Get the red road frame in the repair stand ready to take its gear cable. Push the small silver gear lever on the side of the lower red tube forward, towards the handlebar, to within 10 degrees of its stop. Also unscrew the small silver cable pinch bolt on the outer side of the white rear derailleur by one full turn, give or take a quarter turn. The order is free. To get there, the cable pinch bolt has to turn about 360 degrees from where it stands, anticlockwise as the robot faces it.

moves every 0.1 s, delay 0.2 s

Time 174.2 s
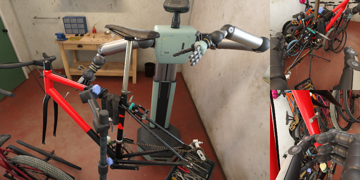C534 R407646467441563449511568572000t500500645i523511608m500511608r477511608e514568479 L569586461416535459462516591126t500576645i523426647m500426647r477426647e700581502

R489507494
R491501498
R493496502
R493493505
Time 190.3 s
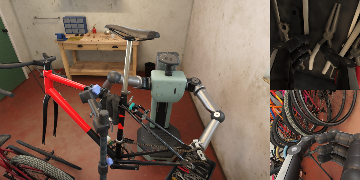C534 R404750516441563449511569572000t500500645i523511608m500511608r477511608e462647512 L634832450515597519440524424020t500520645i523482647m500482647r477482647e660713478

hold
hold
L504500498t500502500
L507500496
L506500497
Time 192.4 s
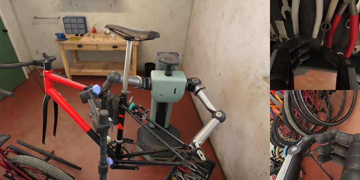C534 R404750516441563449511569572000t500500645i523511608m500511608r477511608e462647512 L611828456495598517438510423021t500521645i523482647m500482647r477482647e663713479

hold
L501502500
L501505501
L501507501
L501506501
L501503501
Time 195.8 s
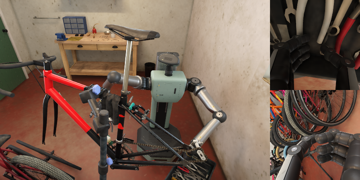C534 R404750516441563449511569572000t500500645i523511608m500511608r477511608e462647512 L614832460495599516437510423021t500521645i523482647m500482647r477482647e665715480

hold
L502500503t500499499
L502497502
L501493501
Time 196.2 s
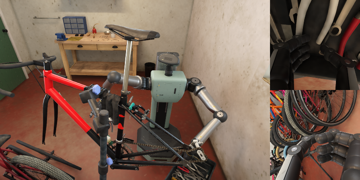C534 R404750516441563449511569572000t500500645i523511608m500511608r477511608e462647512 L615832461495599516437510423020t500520645i523482647m500482647r477482647e667715481

L500488500
L500484501t500501500
L501480500
L501478500
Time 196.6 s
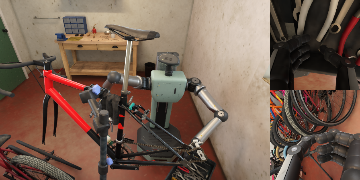C534 R404750516441563449511569572000t500500645i523511608m500511608r477511608e462647512 L615829462495599517438510423020t500519644i523482647m500482647r477482647e668713481

L500480501
L500483500
L501490500
hold
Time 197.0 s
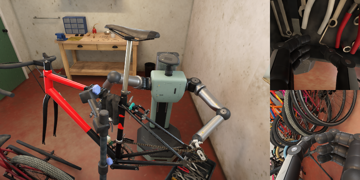C534 R404750516441563449511569572000t500500645i523511608m500511608r477511608e462647512 L615820462495599516437510423020t500520645i523482647m500482647r477482647e671708481

hold
L500500501
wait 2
L500500501
hold
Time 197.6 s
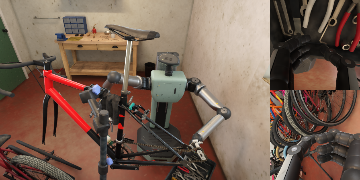C534 R404750516441563449511569572000t500500645i523511608m500511608r477511608e462647512 L615819462495598517438510423020t500520645i523482647m500482647r477482647e671707481

hold
L500499500
hold
Lt500503502i500495501m500497501r500495501
Lt500516505i500482504m500484504r500482504
Lt500532505i500453502m500464504r500453502
Lt500546500i500435490m500453499r500435490
Lt500541496i500443484m500461495r500443484
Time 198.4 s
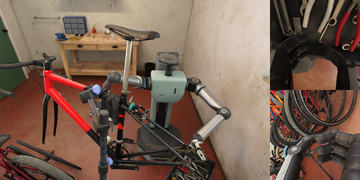C534 R404750516441563449511569572000t500500645i523511608m500511608r477511608e462647512 L615819462495598517438510423038t500528648i523470650m500472650r477470650e671707481

Lm500477495
Lt500514496i500486491r500486491
Lt500508497i500493494r500493494
Lt500504499r500495496
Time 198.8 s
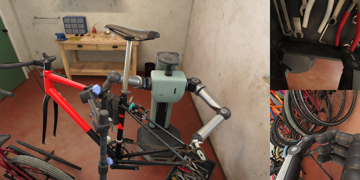C534 R404750516441563449511569572000t500500645i523511608m500511608r477511608e462647512 L615819462495598517438510423125t500571647i523406636m500428647r477406636e671707481

L499500500499502499500t500498499i500492493m500504500r500492493
L497501500498506497500t500493500m500507500
L495503499497510496500t500490500m500510500
L494505498495514494500t500490500m500510500r500496496
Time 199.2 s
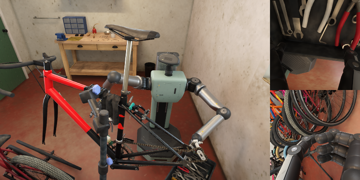C534 R404750516441563449511569572000t500500645i523511608m500511608r477511608e462647512 L615819462497599516436510424126t500573645i523404635m500429647r477402633e671707481

L494505498495514494500t500491500m500510500
L495503498496511495500t500493500m500510500
L497502499497508497500t500494500m500511500
Lt500494499i500496496m500511500
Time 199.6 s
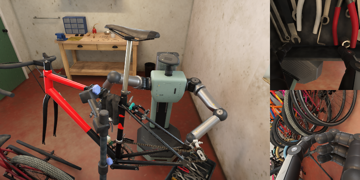C534 R404750516441563449511569572000t500500645i523511608m500511608r477511608e462647512 L612821460507599510424512437101t500561646i523402633m500442647r477402633e663707477

Lt500493499m500511497
Lt500493499m500511492
Lt500492500m500511489
L500500501t500491498m500510487
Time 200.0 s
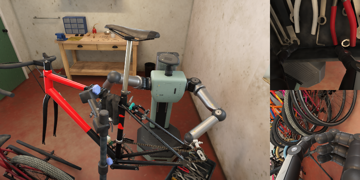C534 R404750516441563449511569572000t500500645i523511608m500511608r477511608e462647512 L611822460509599507421512440080t500554645i523402633m500456645r477402633e660707476

L500501501t500491495m500510491
Lt500491492m500510495
L501500500t500491489m500510498
L501500500t500490488m500510500
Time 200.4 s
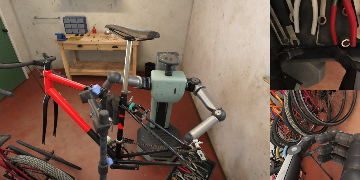C534 R404750516441563449511569572000t500500645i523511608m500511608r477511608e462647512 L611822460509599507421512440056t500544642i523402633m500470631r477402633e660707476

Lt500490491m500511500
L501501501t500492495m500505500
Lt500493499m500505500
Lt500494501m500503500
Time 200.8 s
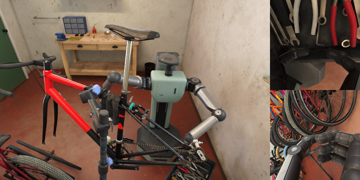C534 R404750516441563449511569572000t500500645i523511608m500511608r477511608e462647512 L611822460509599507421512440031t500531629i523402633m500482631r477402633e660707476

L500500500t500493501
Lt500491500
L500500501t500495500
L500500501t500495500
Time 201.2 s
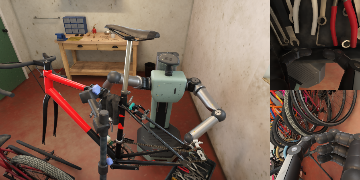C534 R404750516441563449511569572000t500500645i523511608m500511608r477511608e462647512 L611823460509599507421512440020t500524629i523402633m500486631r477402633e660707476

L501501501t500496500
Lt500500499m500501499
Lt500498498i500497497m500505498r500497497
L500500500t500499500i500495496m500500501r500495496
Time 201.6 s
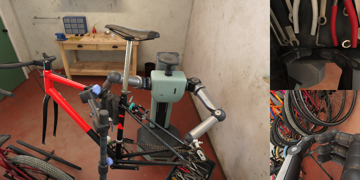C534 R404750516441563449511569572000t500500645i523511608m500511608r477511608e462647512 L611823460509599507421512440014t500518629i523402633m500486631r477402633e660708476

Lt500499500m500501500
L500500501t500498501i500497498m500498501r500497498
L500502501t500498500i500497497r500497497
L501504501
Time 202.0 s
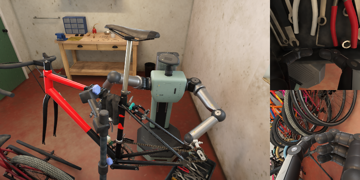C534 R404750516441563449511569572000t500500645i523511608m500511608r477511608e462647512 L611823460509599507421512440012t500518629i523399631m500488630r477400631e659708476

L501507500
L501509500
L500510501
L500510501
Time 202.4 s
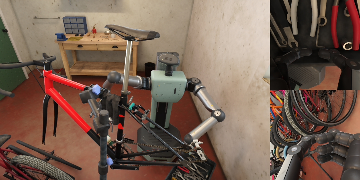C534 R404750516441563449511569572000t500500645i523511608m500511608r477511608e462647512 L611826460509599507421512440011t500516629i523398629m500487631r477398629e659709477

L500508501
hold
L501500500
hold
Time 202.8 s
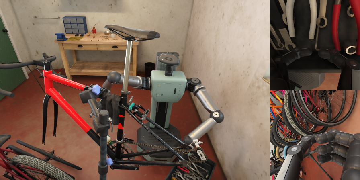C534 R404750516441563449511569572000t500500645i523511608m500511608r477511608e462647512 L611830460509599507421512440011t500516629i523397629m500487631r477397629e658712477

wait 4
L501498500
hold
L500499500
hold
L500501501
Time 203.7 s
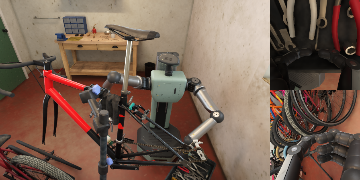C534 R404750516441563449511569572000t500500645i523511608m500511608r477511608e462647512 L612829460509599507421512440011t500516629i523397629m500487631r477397629e658712477

L500504501500501500500
L500508501500502500500
L500510501500502500500
L500510500
L500509500
